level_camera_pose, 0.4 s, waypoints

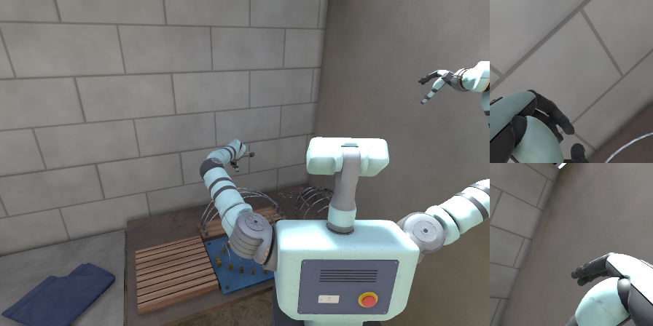R 600 139 921, -34 70 63, 29 -55 78, 81, tips 13 -10 103, 18 89 104, 3 90 105. L -50 592 1262, 8 99 14, 35 11 -93, 6, tips 14 -26 91, 15 -53 92, 6 -36 62. Base. Camera 827, 0 40 92, 100 0 0
R650535480466570563529445578081t500500500i500500500m500500500 L488648566508599514535511407006t500500500i500500500m500500500 B500500500

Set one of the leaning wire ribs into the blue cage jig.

L488684566508599514535511407006
